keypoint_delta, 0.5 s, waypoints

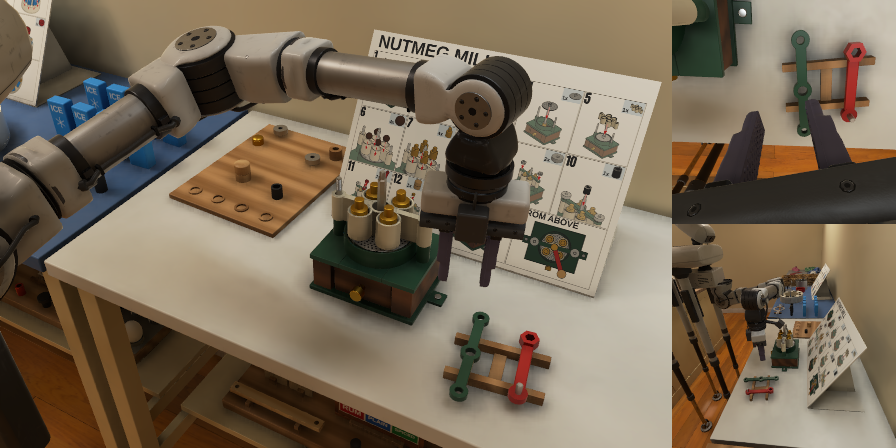R 144 513 591, 0 100 1, 97 0 -23, 37. Base. Camera 645, -1 60 80, 100 1 0

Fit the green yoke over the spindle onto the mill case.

R514573476503501505499500491 B500500500
